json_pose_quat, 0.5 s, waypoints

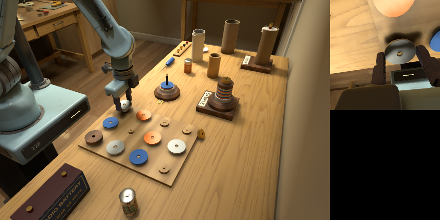R 405 190 47, 1 0 -100, 0 -100 0, 49. Camera 785 -280 473, -35 69 -63, 90 44 -2
{"arm": {"position": [0.405, 0.190, 0.047], "rotation": [0.001, -1.000, 0.002, -0.003], "gripper": 0.049}}

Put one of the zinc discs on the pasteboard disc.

{"arm": {"position": [0.446, 0.274, 0.106], "rotation": [0.005, -1.000, 0.002, -0.002], "gripper": 0.039}}
